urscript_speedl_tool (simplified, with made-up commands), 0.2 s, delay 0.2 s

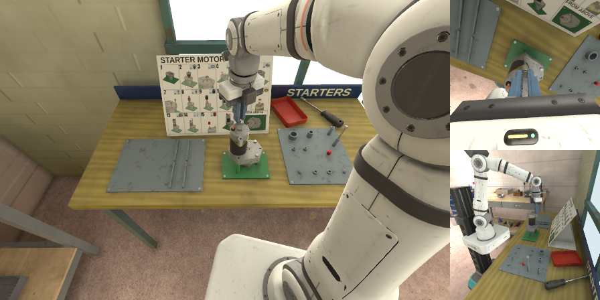R 43 405 442, 0 100 1, 86 0 51, 9. Camera 605, 0 79 61, 100 0 0

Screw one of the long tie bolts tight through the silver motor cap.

speedl(in_tool([-0.003, 0.001, 0.000, 0.02, 0.03, 2.10]), a=5)
rq_move(254)
